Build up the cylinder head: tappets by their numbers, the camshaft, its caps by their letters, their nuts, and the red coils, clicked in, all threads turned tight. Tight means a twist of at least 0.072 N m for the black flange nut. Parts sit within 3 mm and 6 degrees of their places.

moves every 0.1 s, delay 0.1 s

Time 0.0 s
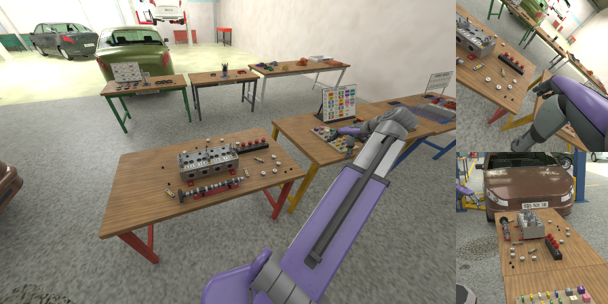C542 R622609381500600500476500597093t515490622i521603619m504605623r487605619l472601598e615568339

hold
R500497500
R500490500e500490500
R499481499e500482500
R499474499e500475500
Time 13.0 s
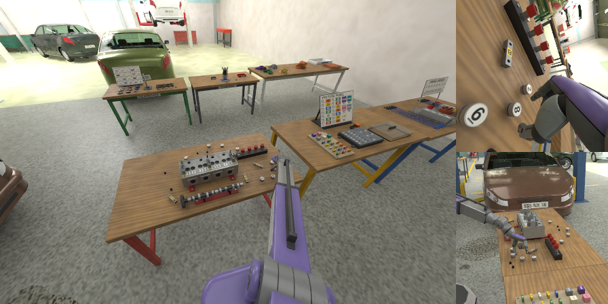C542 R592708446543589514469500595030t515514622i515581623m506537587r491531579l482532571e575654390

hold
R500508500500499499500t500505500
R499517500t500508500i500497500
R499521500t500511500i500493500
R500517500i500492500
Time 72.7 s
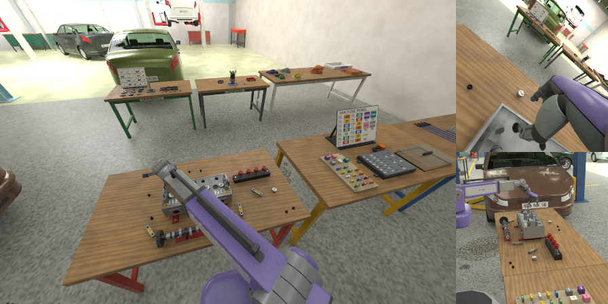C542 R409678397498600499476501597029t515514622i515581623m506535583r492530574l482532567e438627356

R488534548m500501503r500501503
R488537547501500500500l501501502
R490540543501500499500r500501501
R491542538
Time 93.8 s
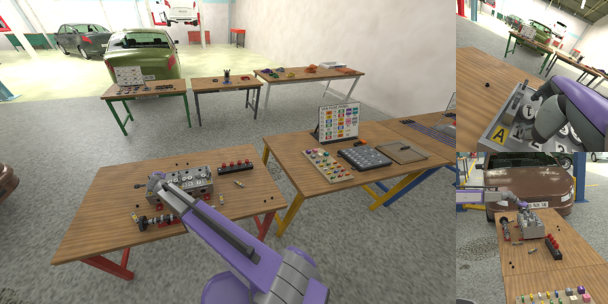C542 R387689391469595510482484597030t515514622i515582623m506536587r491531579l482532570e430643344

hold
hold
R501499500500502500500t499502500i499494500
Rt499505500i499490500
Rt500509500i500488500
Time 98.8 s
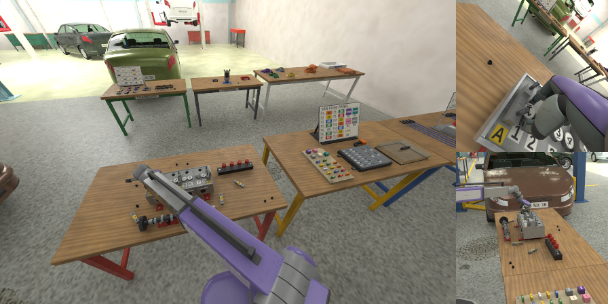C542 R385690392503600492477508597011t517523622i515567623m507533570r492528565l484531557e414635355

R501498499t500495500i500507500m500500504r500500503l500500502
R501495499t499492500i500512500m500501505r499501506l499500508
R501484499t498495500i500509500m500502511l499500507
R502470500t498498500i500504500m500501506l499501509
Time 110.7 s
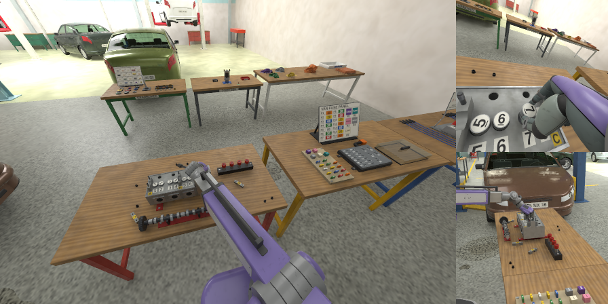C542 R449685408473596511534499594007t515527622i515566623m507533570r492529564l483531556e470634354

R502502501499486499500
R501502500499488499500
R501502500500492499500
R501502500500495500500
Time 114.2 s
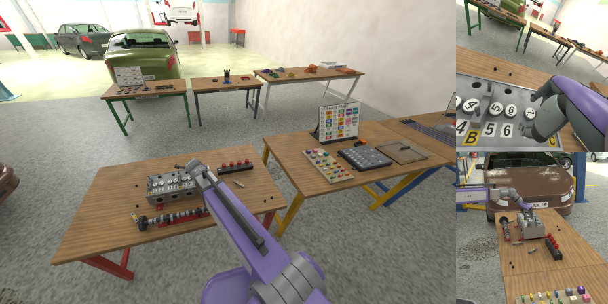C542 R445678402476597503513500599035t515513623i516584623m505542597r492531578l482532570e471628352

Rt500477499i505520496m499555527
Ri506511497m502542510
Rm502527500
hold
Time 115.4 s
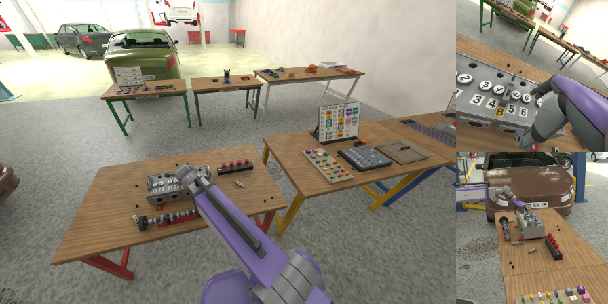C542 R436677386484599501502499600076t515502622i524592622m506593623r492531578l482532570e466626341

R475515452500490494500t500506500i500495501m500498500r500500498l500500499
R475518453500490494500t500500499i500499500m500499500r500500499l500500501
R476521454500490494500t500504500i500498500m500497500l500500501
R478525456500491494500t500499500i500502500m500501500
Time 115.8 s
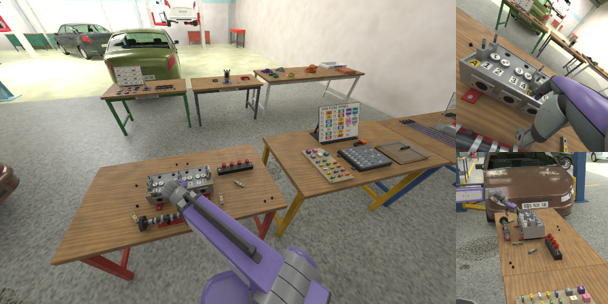C542 R426684367493600500488499599071t515504622i524590623m506591623r492531578l482532570e458630326

R480530460500492495500m500501500
R484532468500494496500t500499500m500501500
R490531480500496498500
R496523491
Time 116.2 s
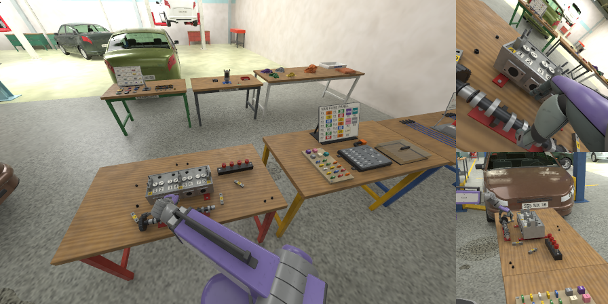C542 R419696352500600501478499598072t515504622i524591623m506591623r492531578l482532571e450639314

R500511497499499500500
hold
hold
hold
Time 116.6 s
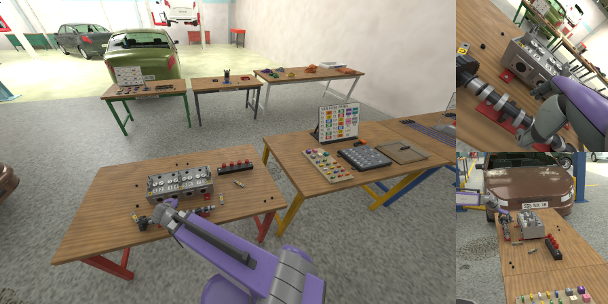C542 R418701351500600500477500597072t515504622i524591622m506591623r492531578l482532571e449644312

R501507500t500503500i500497500m500497500
R502515500t500507500i500493500m500493500
R502520500t500510500i500490500m500490500
R501519500t500510500i500489500m500489500
R501517500t500508500i500489500m500489500
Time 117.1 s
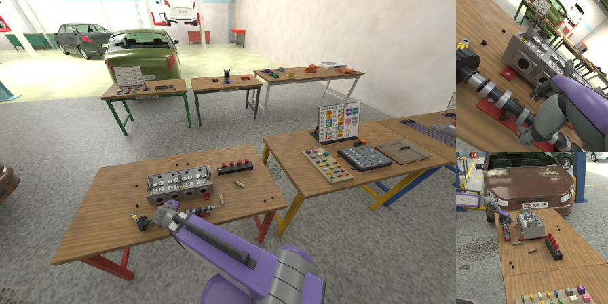C542 R418707351500600500477500597056t515511622i524583623m506583623r492531578l482532571e449650312

R501513500t500505500i500489500m500489500
R501507500t500493500i500489500m500489500
Ri500489500m500488500
Ri500490500m500488500
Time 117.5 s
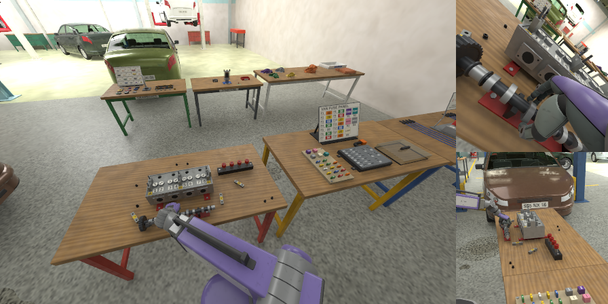C542 R418711351500600500477500597042t515513622i524569623m506570623r492531578l482532571e449653312

Ri500491499m500495500
Ri500502500m500495500
Rt500506499i499496499m500497498l501501500
Rt501523497i498488497m499490495r500499497l501500498
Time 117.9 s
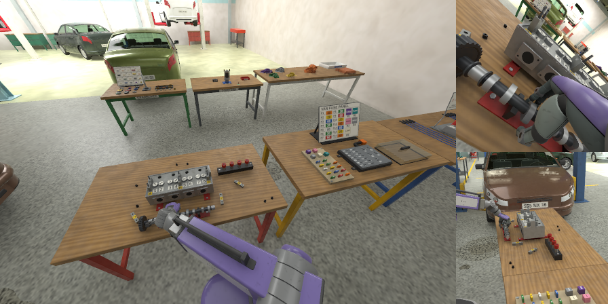C542 R418711351500600500477500597041t515508622i524566623m506561623r492531578l482532571e449653312

Rt503539490i497478494m499483491r500499496l502499496
Rt504545483i496473490m499478487r500499496
Ri496473490r500499496l502499496
Rt505546479i494469488m498475486r500499496l501499496
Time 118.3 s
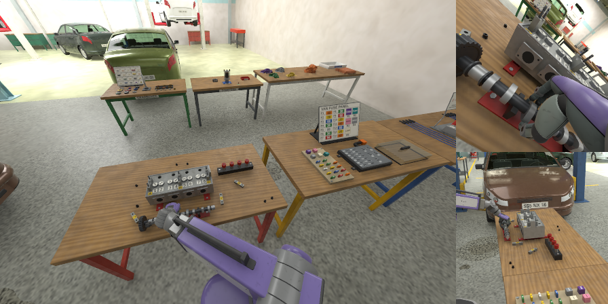C542 R418712351500600500477500597029t515517622i525564623m506559622r492531575l483531567e449653312

Rr500499496l501499496
Rr500499496l501499496
R501499499r500499496l501500497
hold
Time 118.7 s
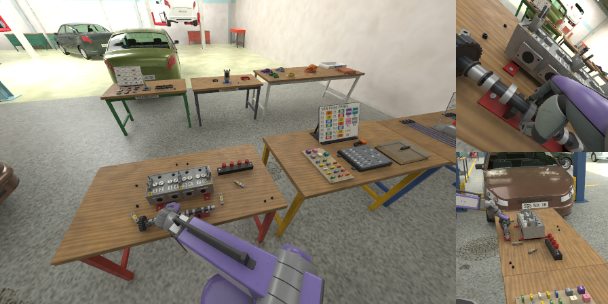C542 R418712351500600500477500597029t516517622i525564623m506558622r492529570l483530561e449653312

Rt505546478m498476486r500499496l501501498
hold
Rr500500496l500501498
hold
R501491499
R501477499r500500497l500500499
R500459501
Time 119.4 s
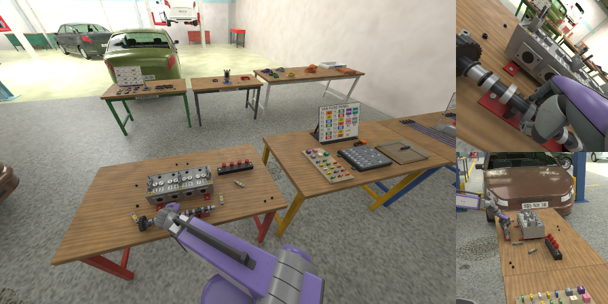C542 R419709351501600500477500597029t516517622i525564623m506558623r492529565l483531557e449651312

R500444505
R499434512
R496437521
R494444531
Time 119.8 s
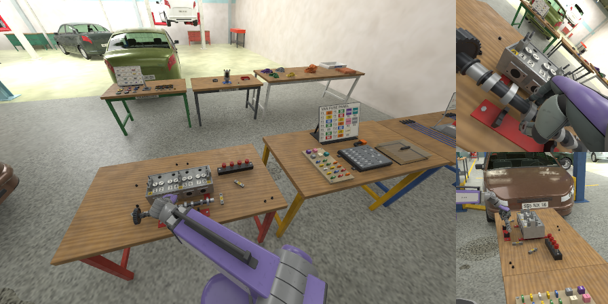C542 R418690354500600500477500597029t514517622i526564623m507559623r492529564l483531556e450638313

R492454538
R491458542500500501500t507546478i493469488m498474484
R490463545
R489465547
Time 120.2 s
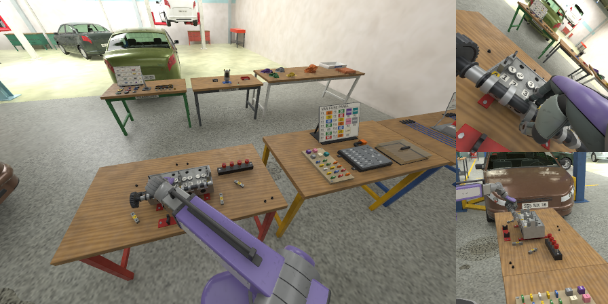C542 R414672372500600499477501597029t514517622i525563623m506558623r492529564l483531556e444621330

R489468547
R490473547
R490480547501500501500
R492492539
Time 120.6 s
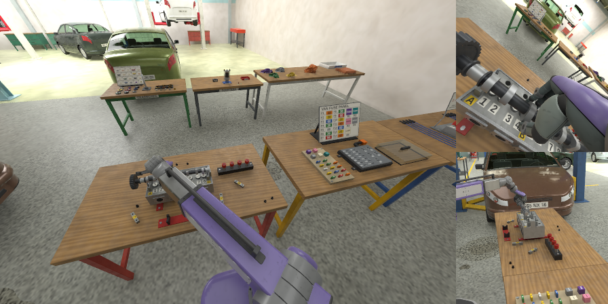C542 R410664389500600499477501597029t515517622i525563623m506558623r492529564l483531556e440615343

R495504526t508547478
R498509512
R500505503
hold
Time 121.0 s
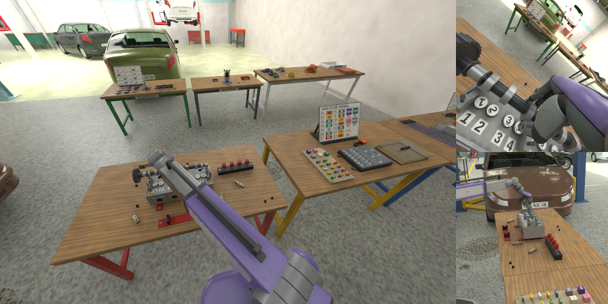C542 R407668398499600499477500597029t516516622i525563623m506557623r492529564l483531556e437616354

hold
hold
Rt504548477m498477485
hold
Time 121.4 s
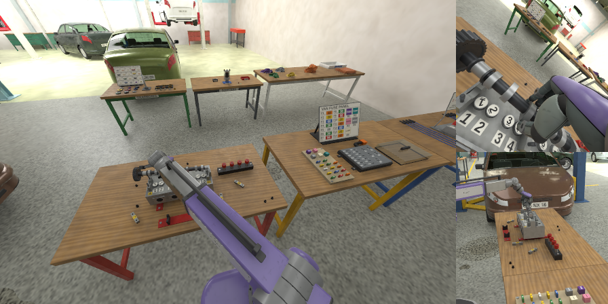C542 R407668398499600500477500597029t518516622i525564623m506557623r492529564l483531556e437617354

R502493499
R502493498
hold
hold
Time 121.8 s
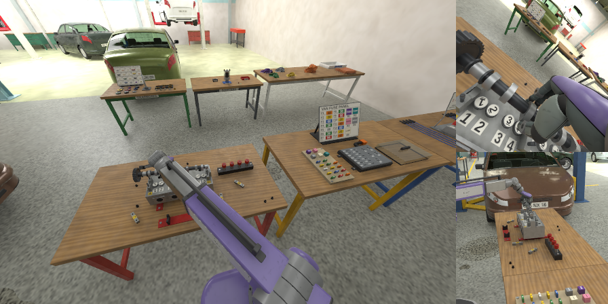C542 R407668398499600500477500597029t517516622i525563623m507557623r492529564l483531556e437617354

hold
R501502500500498498500
R500510500500497497500
R500516500500498497500
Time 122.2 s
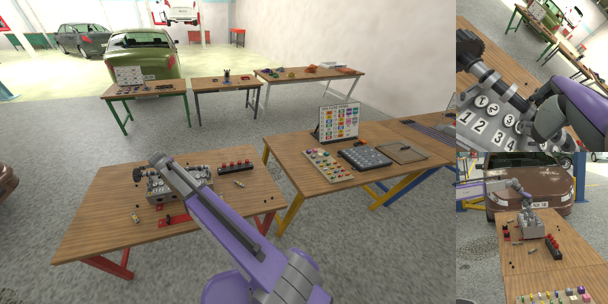C542 R407671398501600500475500597029t518516622i525563623m507557623r492529564l483531556e436620355

R500516500500499498500
R501513500
R501509499
R502502499
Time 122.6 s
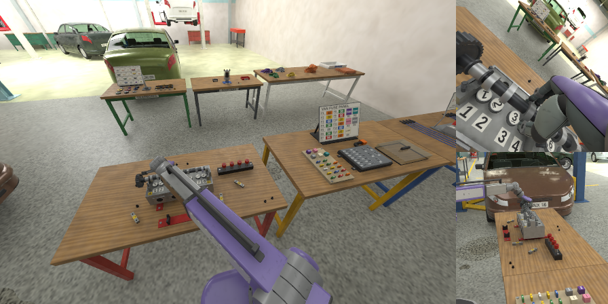C542 R407679399503600500474501597029t517516622i525563623m507557623r492529564l483531556e435626355

Rt504548477m497477486
hold
R501493499
hold
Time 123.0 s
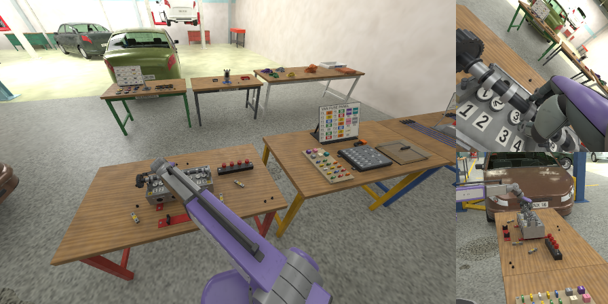C542 R407679399503600500474501597029t517516622i525563623m507557623r492529564l483531556e435627355

hold
R501500499501500499500
R500507499502501498500
R500508499501501498500
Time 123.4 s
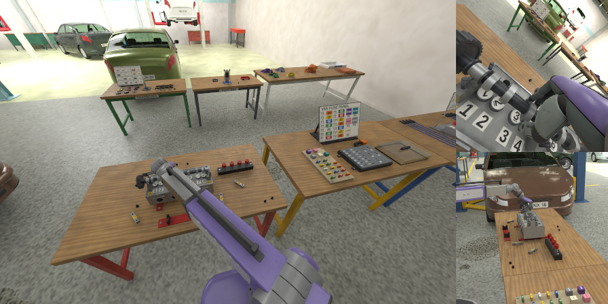C542 R407682399504600501474500597029t516516622i525563623m507557623r492529564l483531556e435629354

R501504499
R502501499t505547478i494471489m498476485
R502502499
hold
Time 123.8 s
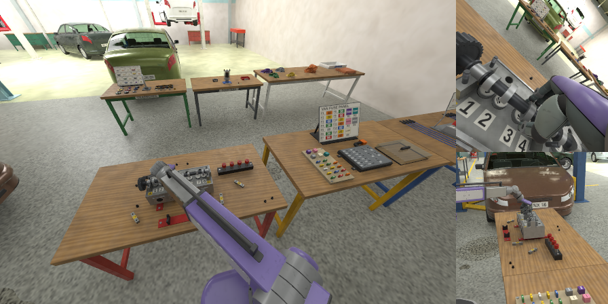C542 R407685398505600502475500597029t517516622i525563623m506557623r492529564l483531556e434631354

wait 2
R501497500
R501497500500499501500
hold
R501497500499499501500
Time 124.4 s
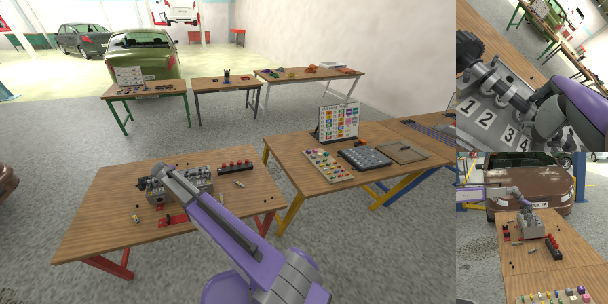C542 R407685399504600502474499597029t517516622i524563623m506557623r492529564l483531556e434632354

hold
hold
Rt503547478
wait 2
R501497501500499501500
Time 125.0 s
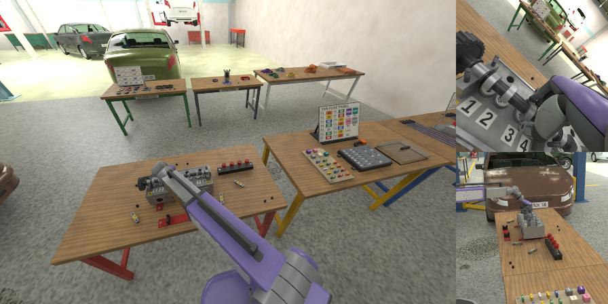C542 R407685399504600501474500596029t517516622i524563623m506557623r492529564l483531556e434632355

hold
R502497500500499501500
hold
R501497500499500501500
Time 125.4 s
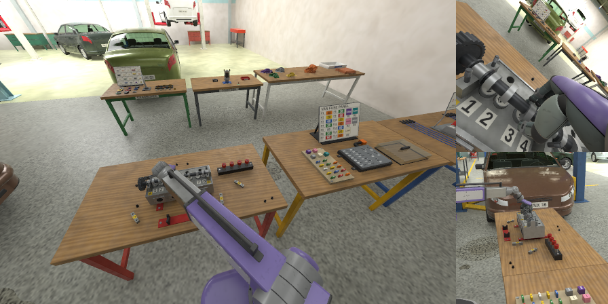C542 R407685399502600501473499596029t517516622i524563623m506556623r492529564l483531556e435632355

hold
hold
R501494499
Rt502547478
hold
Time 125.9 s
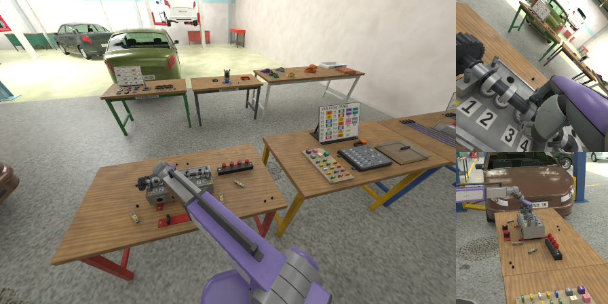C542 R407685398502600500473500596029t517516622i524563623m506557623r492529564l483531556e435632355

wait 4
Rt501547478m499478487
Rt501547479i495472489
R501499500500501500500t499524494i498486497m500489495
R501501500t501500500i501500500m500500499r500500499
R501501500t500499500i500501500m500501500r500500499
